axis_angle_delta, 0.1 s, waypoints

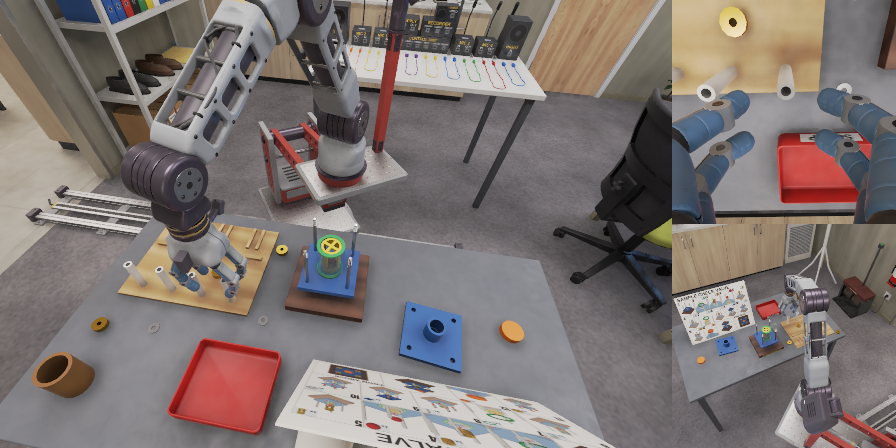R 686 -455 914, 0 0 -100, 57 82 0, 50, tips 19 -33 146, 18 33 146, -18 33 147, -18 -33 146. Base. Camera 1062 -397 1422, -60 31 -73, 43 90 4

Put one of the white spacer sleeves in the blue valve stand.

position: 0.2 0.1 -1.4; rotation: 0.58 0.80 0.12 0.1; gripper: 3.2; thumb: 0.0 1.0 0.0; index: 0.0 -1.1 0.0; middle: 0.0 -1.1 0.0; ring: 0.0 1.0 0.0
base: 0.0 0.0 0.0
